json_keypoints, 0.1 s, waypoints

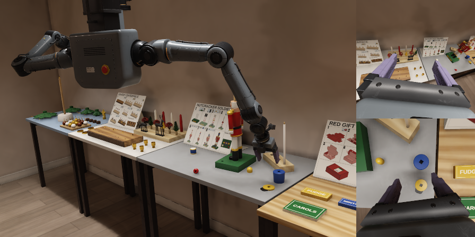R 211 -739 917, 41 -8 -91, -12 -99 3, 79. L 385 452 1428, 69 -55 -48, -62 -78 0, 94. Base. Camera -1369 -1187 1532, 84 49 -23, 49 -87 -7
{"right": {"points": [162.3, -728.8, 1025.9, 217.2, -689.4, 915.0, 204.9, -787.9, 918.4]}, "left": {"points": [302.3, 517.4, 1485.6, 349.2, 407.2, 1428.0, 420.1, 496.5, 1427.9]}, "base": [0.0, 0.0, 0.000]}

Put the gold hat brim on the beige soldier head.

{"right": {"points": [167.8, -735.7, 988.8, 206.9, -697.5, 871.0, 181.2, -793.4, 873.2]}, "left": {"points": [302.2, 517.2, 1485.3, 349.3, 407.2, 1427.6, 419.9, 496.6, 1427.2]}}
